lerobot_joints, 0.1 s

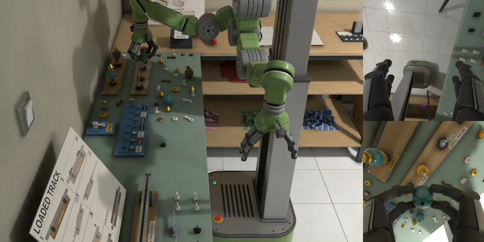R joints 5 -12 60 66 118 150 -105, 486 -232 132, -1 0 -100, -79 -62 0, 27, tips 18 -24 130, 18 19 130, -18 21 130, -18 -22 131. L joints 94 -31 93 54 111 159 -160, 54 565 210, 0 0 -100, 100 7 0, 126, tips 18 74 147, 18 -74 147, -18 -74 147, -18 74 147. Torso joints 741. Base. Camera 305 1602 1016, 0 -83 -56, -100 0 -1
{"right_j1.pos": 5.1, "right_j2.pos": -12.1, "right_j3.pos": 59.7, "right_j4.pos": 65.7, "right_j5.pos": 118.2, "right_j6.pos": 150.2, "right_j7.pos": -105.0, "right_grip.pos": 21, "right_thumb_x.pos": 18.2, "right_thumb_y.pos": -23.6, "right_thumb_z.pos": 129.5, "right_index_x.pos": 18.4, "right_index_y.pos": 19.5, "right_index_z.pos": 129.9, "right_middle_x.pos": -18.4, "right_middle_y.pos": 20.6, "right_middle_z.pos": 130.1, "right_ring_x.pos": -18.4, "right_ring_y.pos": -22.1, "right_ring_z.pos": 131.0, "left_j1.pos": 94.4, "left_j2.pos": -30.9, "left_j3.pos": 93.2, "left_j4.pos": 54.4, "left_j5.pos": 110.8, "left_j6.pos": 158.7, "left_j7.pos": -159.9, "left_grip.pos": 100, "left_thumb_x.pos": 18.4, "left_thumb_y.pos": 74.0, "left_thumb_z.pos": 146.6, "left_index_x.pos": 18.4, "left_index_y.pos": -74.1, "left_index_z.pos": 146.5, "left_middle_x.pos": -18.4, "left_middle_y.pos": -74.1, "left_middle_z.pos": 146.5, "left_ring_x.pos": -18.4, "left_ring_y.pos": 74.1, "left_ring_z.pos": 146.5, "t1.pos": 741.3, "forward.pos": 0.0, "left.pos": 0.0, "turn_left.pos": 0.0}

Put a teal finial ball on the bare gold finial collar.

{"right_j1.pos": 6.1, "right_j2.pos": -9.8, "right_j3.pos": 59.1, "right_j4.pos": 64.1, "right_j5.pos": 118.5, "right_j6.pos": 149.5, "right_j7.pos": -105.5, "right_grip.pos": 10, "right_thumb_x.pos": 18.2, "right_thumb_y.pos": -20.8, "right_thumb_z.pos": 128.4, "right_index_x.pos": 18.4, "right_index_y.pos": 12.5, "right_index_z.pos": 126.9, "right_middle_x.pos": -18.4, "right_middle_y.pos": 12.6, "right_middle_z.pos": 127.0, "right_ring_x.pos": -18.4, "right_ring_y.pos": -12.1, "right_ring_z.pos": 126.0, "left_j1.pos": 94.4, "left_j2.pos": -30.9, "left_j3.pos": 93.1, "left_j4.pos": 54.4, "left_j5.pos": 110.9, "left_j6.pos": 158.7, "left_j7.pos": -159.9, "left_grip.pos": 100, "left_thumb_x.pos": 18.4, "left_thumb_y.pos": 74.0, "left_thumb_z.pos": 146.6, "left_index_x.pos": 18.4, "left_index_y.pos": -74.1, "left_index_z.pos": 146.5, "left_middle_x.pos": -18.4, "left_middle_y.pos": -74.1, "left_middle_z.pos": 146.5, "left_ring_x.pos": -18.4, "left_ring_y.pos": 74.1, "left_ring_z.pos": 146.5, "t1.pos": 741.3, "forward.pos": 0.0, "left.pos": 0.0, "turn_left.pos": 0.0}
